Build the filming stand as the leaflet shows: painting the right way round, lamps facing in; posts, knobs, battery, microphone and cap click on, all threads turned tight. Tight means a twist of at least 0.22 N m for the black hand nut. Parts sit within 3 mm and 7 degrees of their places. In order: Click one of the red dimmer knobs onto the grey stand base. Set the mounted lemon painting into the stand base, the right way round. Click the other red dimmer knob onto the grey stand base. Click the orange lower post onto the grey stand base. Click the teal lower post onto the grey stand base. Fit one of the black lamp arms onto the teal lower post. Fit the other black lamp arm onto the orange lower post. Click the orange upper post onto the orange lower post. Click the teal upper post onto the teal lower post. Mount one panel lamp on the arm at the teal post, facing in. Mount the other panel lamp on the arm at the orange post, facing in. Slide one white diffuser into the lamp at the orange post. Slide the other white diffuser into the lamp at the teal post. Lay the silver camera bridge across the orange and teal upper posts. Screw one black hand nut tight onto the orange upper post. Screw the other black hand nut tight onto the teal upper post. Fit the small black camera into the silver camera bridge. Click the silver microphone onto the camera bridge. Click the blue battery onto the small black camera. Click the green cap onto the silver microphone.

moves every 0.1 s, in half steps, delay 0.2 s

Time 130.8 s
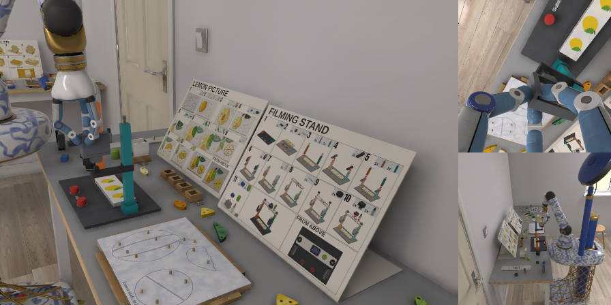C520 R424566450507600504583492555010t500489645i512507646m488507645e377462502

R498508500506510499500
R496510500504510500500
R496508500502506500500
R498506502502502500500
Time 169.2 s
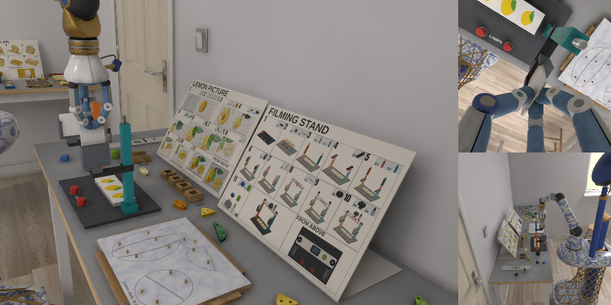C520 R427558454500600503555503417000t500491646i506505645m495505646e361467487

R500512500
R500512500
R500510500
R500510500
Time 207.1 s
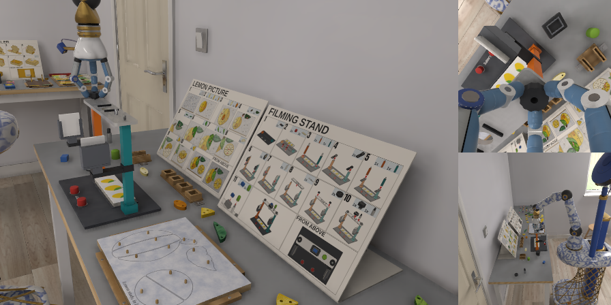C520 R408553515500600500583500555028t500478646i519510646m481512646e337453507

R500500498500616500500
R500500500500614500500
R500500500500614500500
R500500500500614500500
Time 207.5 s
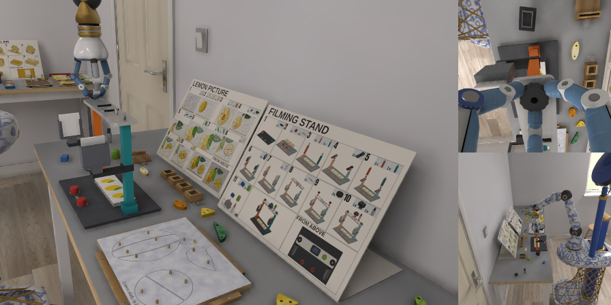C520 R408553515500600500597500475028t500478646i519510646m481512646e337453508

R500498500500614500500
R500498500500614500500i487495494m510490494
R500500498500614500500
R500500498500612500500
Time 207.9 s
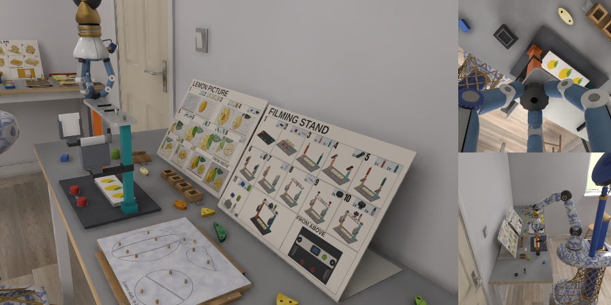C520 R408553515500600500546500411028t500478646i519510646m481512646e337453509

R500498500500606500500
R500498500500568500500
R500500500500526498500
hold
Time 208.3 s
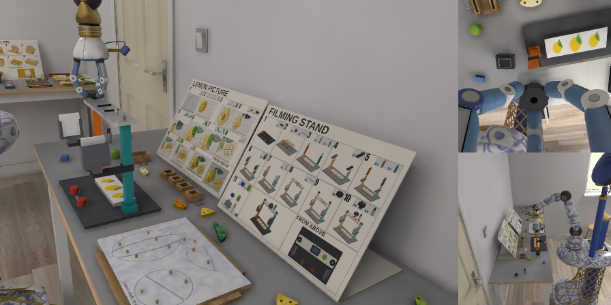C520 R408553515500600500478500403028t500478646i518510646m480511646e337453511

hold
Rt500507497i491496496m509493496
Rt500502499i497499499m503498499
Rt500499500i501500500m499500500
Rt500499500i501501500m499501500
Rt500498500i501501500m498501500
Rt500498500i502501500m498501500
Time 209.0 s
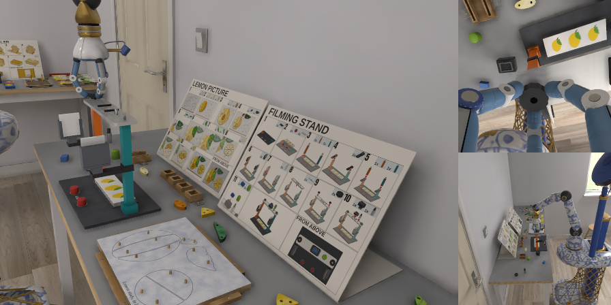C520 R408553515500600500476500403032t500476646i520512646m478512646e337453511

Rt500498500i502501500m498501500
Rm499500500
Rt500499500i502501500m499501500
R500498500t500498500i502501500
R500498500500492500500i502501500
R498496500500454502500
R498496500500414502500
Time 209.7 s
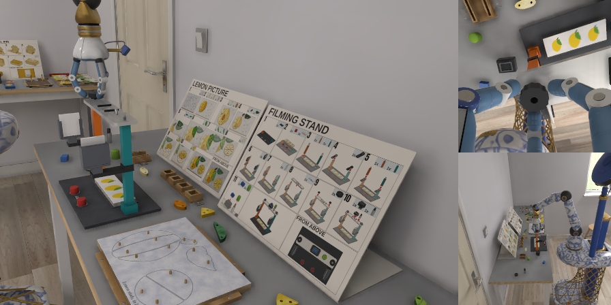C520 R408553515500600500478500402038t500473646i523513646m476513646e337453511

R500496500500392500500
R500498500500388500500
R500500500500388500500
R500500500502390500500
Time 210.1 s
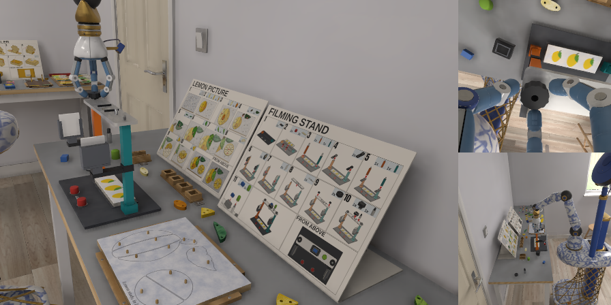C520 R408552515500600499547500412039t500472646i524514646m476514646e337453510

R500500500502390500500
R500500500500388500500
R500500500500386500500
R500500500500388500500
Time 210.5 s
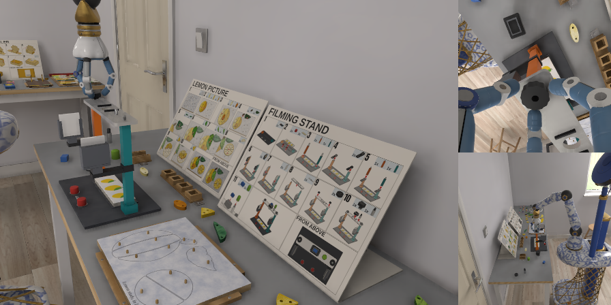C520 R408552515500600500596500474039t500472646i524514646m476514646e337453508

R500498498500388500500
R500498500500390500500
R500500500500388500500
R500500500502388500500
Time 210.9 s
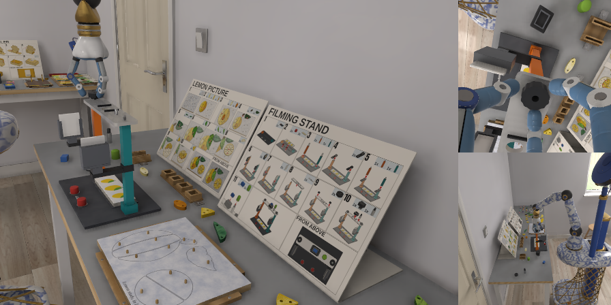C520 R408552515500600500585500553039t500472646i524514646m476514646e337453506

R500500500502388500500
R500500500500388498500
R500500500500390498500
R500500500500390500500
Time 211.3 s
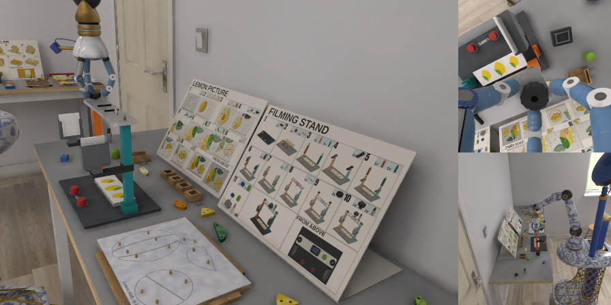C520 R408552515500600500519500598039t500472646i524514646m476514646e337453505

R500500500500388500500
R500500500500388500500
R500498500500388498500
R502498500502388498500
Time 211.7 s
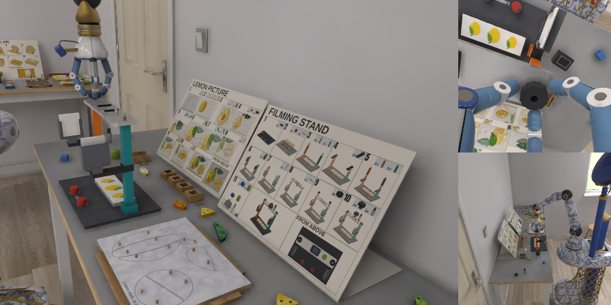C520 R408552515499600500441500581039t500472646i524514646m476514646e338453503

R500500500502388500500
R500500500500396500500
R500500500500434498500
hold
